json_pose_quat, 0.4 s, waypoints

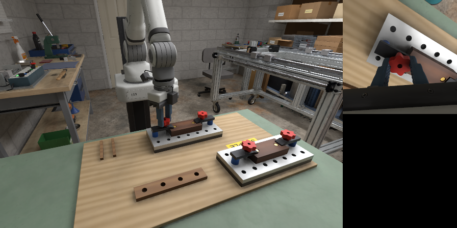R 531 25 97, 0 0 -100, -61 79 0, 34. Base. Camera 1048 -112 404, -84 26 -47, 30 95 -1
{"arm": {"position": [0.531, 0.025, 0.097], "rotation": [0.000, 0.322, -0.947, 0.002], "gripper": 0.034}, "base": [0.000, 0.000, 0.000]}

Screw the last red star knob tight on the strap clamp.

{"arm": {"position": [0.531, 0.025, 0.096], "rotation": [0.001, 0.153, -0.988, 0.002], "gripper": 0.046}}
